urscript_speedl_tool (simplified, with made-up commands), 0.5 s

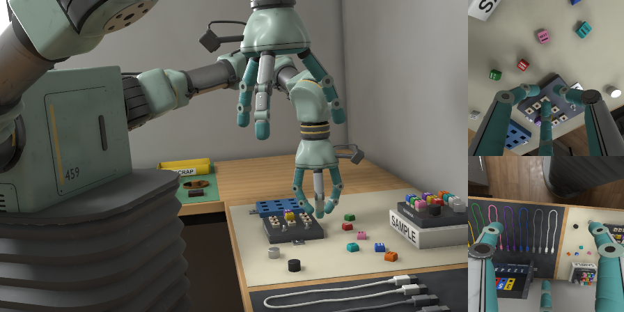R 58 88 726, 0 100 0, 37 0 93, 142, tips 0 -82 147, 71 41 147, -71 41 147. L 150 320 1061, -1 100 0, -10 0 -99, 25, tips 0 21 146, 17 -10 147, -17 -10 146. Base. Camera 374, -2 18 98, 100 9 0

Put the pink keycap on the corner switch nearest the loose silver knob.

right: speedl(in_tool([-0.001, 0.000, 0.000, 0.00, 0.00, 0.00]), a=5)
right: rq_move(0)
right: set_thumb([0.000, 0.000, 0.000])
right: set_index([0.000, 0.000, 0.000])
right: set_middle([0.000, 0.000, 0.000])
left: speedl(in_tool([0.118, 0.061, 0.043, 0.00, 0.01, 0.25]), a=5)
left: rq_move(204)
left: set_thumb([0.000, -0.002, 0.002])
left: set_index([-0.002, 0.002, 0.000])
left: set_middle([0.003, 0.001, 0.000])
set_base([0.000, 0.000, 0.000])
